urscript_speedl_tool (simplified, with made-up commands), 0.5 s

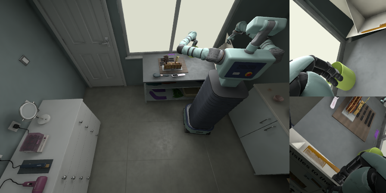R 998 870 1344, 45 89 -9, -87 46 18, 0, tips 14 32 104, 18 43 106, 4 44 104. L 578 907 1372, 0 100 0, -73 0 -69, 36, tips 13 -15 104, 18 -63 105, 3 -64 105. Base. Camera 1996, -3 82 57, 100 4 0

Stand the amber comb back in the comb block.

right: speedl(in_tool([-0.001, 0.047, 0.093, 0.00, 0.00, 0.00]), a=5)
right: rq_move(255)
right: set_thumb([-0.003, -0.001, 0.002])
right: set_index([0.000, 0.000, 0.000])
right: set_middle([0.000, 0.000, 0.000])
left: speedl(in_tool([-0.001, -0.001, 0.106, 0.00, 0.00, 0.00]), a=5)
left: rq_move(141)
left: set_thumb([0.000, 0.000, 0.000])
left: set_index([0.000, 0.000, 0.000])
left: set_middle([0.000, 0.000, 0.000])
set_base([0.000, 0.000, 0.000])
